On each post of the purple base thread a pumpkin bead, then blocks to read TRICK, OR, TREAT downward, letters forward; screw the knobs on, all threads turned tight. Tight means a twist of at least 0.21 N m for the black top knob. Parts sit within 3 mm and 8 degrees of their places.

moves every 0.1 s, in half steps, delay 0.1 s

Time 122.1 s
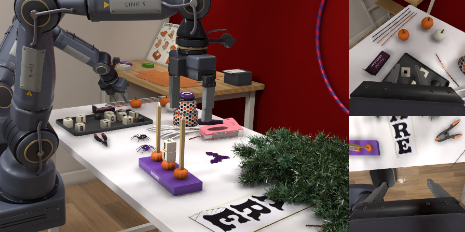C516 R512571500500600500555500416110e433516503 L448625741525577559592500461038e376539672

L498500498500496500500
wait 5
L498498500
hold
hold
hold
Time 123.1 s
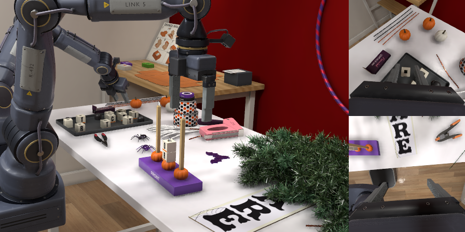C516 R512571500500600500555500416110e433516503 L448625741524577559593500462038e376539672

L498512500
L496526500
L496540500500498500500
L498544500
L500542498
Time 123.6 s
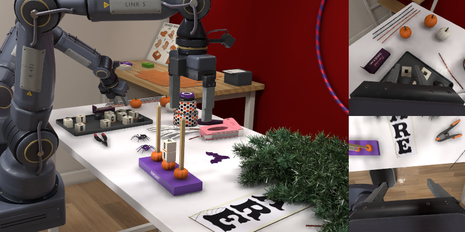C516 R512571500500600500555500416110e433516503 L447632741524577560593500463038e379542673

L498534498
L498524498
L498516500e503512510
L498508500
